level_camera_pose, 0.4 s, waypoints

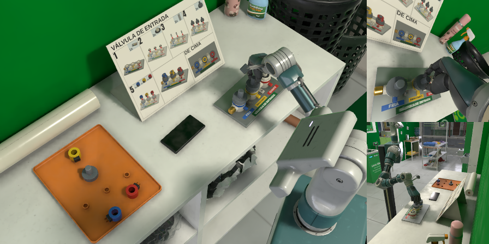R 252 1119 995, -2 100 3, -23 -3 97, 3, tips 7 33 124, 23 57 126, 7 45 69, -10 41 62, -22 41 57. Base. Camera 2127, 0 81 58, 100 -1 0
R563780499498600503477497597003t500500500i500500500m500500500r500500500l500500500 B500500500

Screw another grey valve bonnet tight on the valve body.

R563780499499600503477497597000t511505498i494496498
